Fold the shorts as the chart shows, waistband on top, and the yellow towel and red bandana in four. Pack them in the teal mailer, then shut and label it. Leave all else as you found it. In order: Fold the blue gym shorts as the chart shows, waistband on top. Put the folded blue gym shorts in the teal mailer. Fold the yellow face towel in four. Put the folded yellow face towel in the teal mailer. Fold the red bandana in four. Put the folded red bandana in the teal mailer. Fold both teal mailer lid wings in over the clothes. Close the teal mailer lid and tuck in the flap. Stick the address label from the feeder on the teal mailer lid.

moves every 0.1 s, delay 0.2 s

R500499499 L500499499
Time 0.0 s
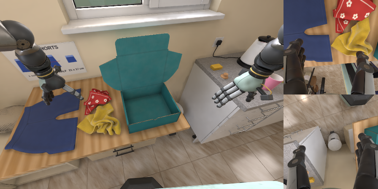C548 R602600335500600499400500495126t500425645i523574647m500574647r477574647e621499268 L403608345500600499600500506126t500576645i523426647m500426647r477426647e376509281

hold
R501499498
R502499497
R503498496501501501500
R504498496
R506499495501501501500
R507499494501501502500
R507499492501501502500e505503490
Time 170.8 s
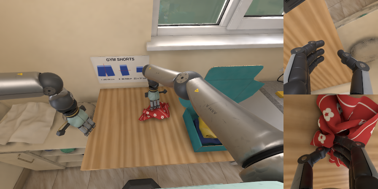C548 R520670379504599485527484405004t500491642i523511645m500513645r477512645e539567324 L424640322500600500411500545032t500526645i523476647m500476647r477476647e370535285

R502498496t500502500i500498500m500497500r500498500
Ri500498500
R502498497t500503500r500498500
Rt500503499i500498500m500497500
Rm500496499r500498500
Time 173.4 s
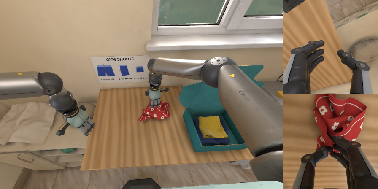C548 R519659375502600495527494404000t500495643i523504645m500513647r477504645e560555327 L424639322500600500411500545032t500526645i523476647m500476647r477476647e369534285

hold
R501499499
Rt500507497r500499500
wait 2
R499487495501500501500
R498475491502501501500m500490497
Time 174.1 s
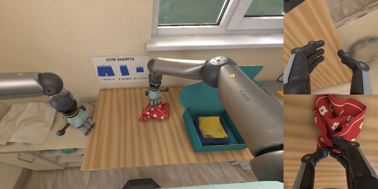C548 R519660375502600495527495404000t500495643i523503645m500513647r477503645e561556327 L424640322500600500411500545032t500526645i523476647m500476647r477476647e370535285

R498470488502502500500
R497471487501502500500e508480500
R496472486501502501500e508475499
R496473485501502501500e507479498
R496474485501501500500e506476497
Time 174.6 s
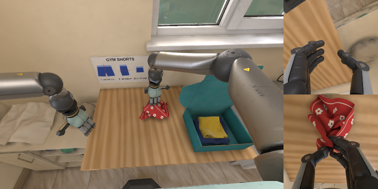C548 R517648371501600498525497403000t500495643i523503645m500513648r477503645e567548327 L424640322500600500411500545032t500526645i523476647m500476647r477476647e369535285

R495475484501501500500e503479497
R495474483501503500500e504483497
R495475481500504500500e503480496
R495475480500505500500e501476495
R494476479499505500500e500482496
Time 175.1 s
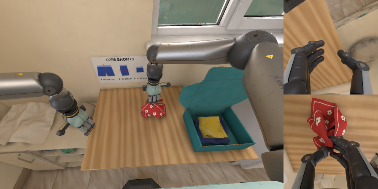C548 R514634363500600500522500402000t500495643i523502645m500513648r477503645e572536325 L424640322500600500411500545032t500526645i523476647m500476647r477476647e370535285

R493477477499504500500e500484496
R494477476500504500500e499478494
R494477475500504500500e500478493
R493478473499505500500e500483494
R492478472499505500500e498481493
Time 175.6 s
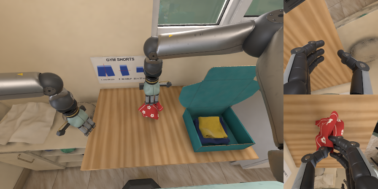C548 R510621352500600501513500401000t500495643i523502645m500513648r477503645e573523322 L424640322500600500411500545032t500526645i523476647m500476647r477476647e370535285

R493480473500504500500e497479492
R496488482
hold
hold
hold
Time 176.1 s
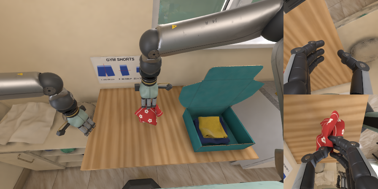C548 R506611339500600501506501400000t500495643i523502645m500513648r477503645e572513319 L424640322500600500411500545032t500526645i523476647m500476647r477476647e370535286

hold
hold
hold
R500499499
R500499500
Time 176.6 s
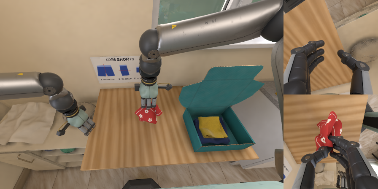C548 R506611339500600500506500400000t500495643i523502645m500513648r477503645e572513318 L424640322500600500411500545032t500526645i523476647m500476647r477476647e370535285

hold
hold
hold
hold
hold
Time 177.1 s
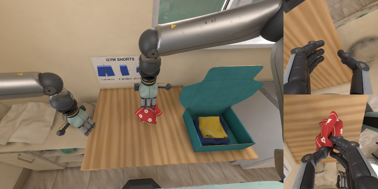C548 R506611339500600500506500400000t500495643i523502645m500513648r477503645e572513318 L424640322500600500411500545032t500526645i523476647m500476647r477476647e370535285

hold
hold
hold
R501497498 L506499501503503495500
R500494496 L511498502506505490500i500499500m500499500r500499500
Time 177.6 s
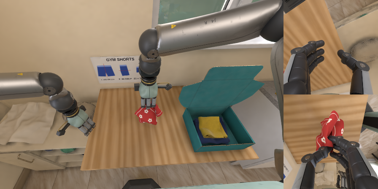C548 R506611339500600500506500400000t500495643i523502645m500513648r477503645e572513318 L424640322500600500411500545032t500526645i523476647m500476647r477476647e370535285

R499493495 L513498501506506489500
R499493495 L514499501506506489500
R500493496 L514500503506506488500
R500493497 L514500503506506488500t500501500
R500493497 L515499503506506488500
